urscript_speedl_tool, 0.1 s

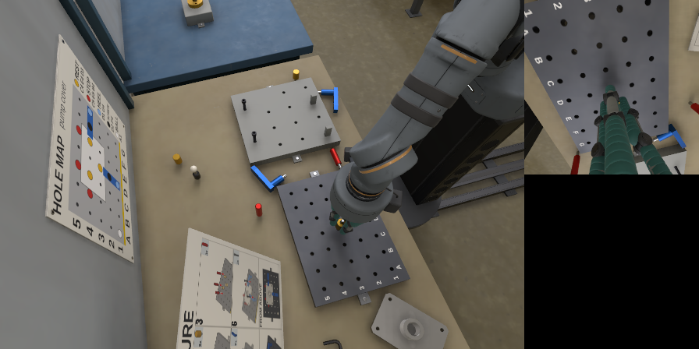R 154 686 238, -2 100 0, -71 -1 -70, 18. Base. Camera 1606, -4 88 47, 100 4 0

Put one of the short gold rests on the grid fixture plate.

speedl(in_tool([0.003, -0.002, 0.022, 0.00, 0.00, 0.00]), a=5)
rq_move(252)
set_base([0.000, 0.000, 0.00])
